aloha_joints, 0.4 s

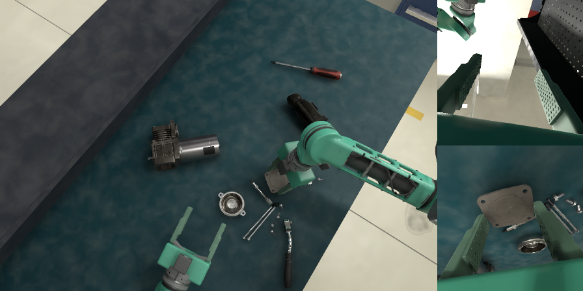R joints -10 -47 78 64 45 -98 -16, 414 -102 30, 19 29 -94, -82 57 1, 64. L joints 15 -9 39 54 141 -117 122, 486 124 184, 18 -96 20, 98 20 5, 78. Torso joints 308. Base. Camera 354 202 1033, 24 -27 -93, -79 -61 -3
[0.266, -0.163, 0.686, 0.951, 2.456, -2.050, 2.129, 0.75, -0.172, -0.827, 1.364, 1.124, 0.777, -1.704, -0.283, 0.62, 0.308, 0.000, 0.000, 0.000]

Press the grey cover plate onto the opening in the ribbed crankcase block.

[0.229, -0.174, 0.691, 0.966, 2.429, -1.993, 2.100, 0.75, -0.131, -0.745, 1.478, 1.003, 1.014, -1.845, -0.039, 0.52, 0.308, 0.000, 0.000, 0.000]
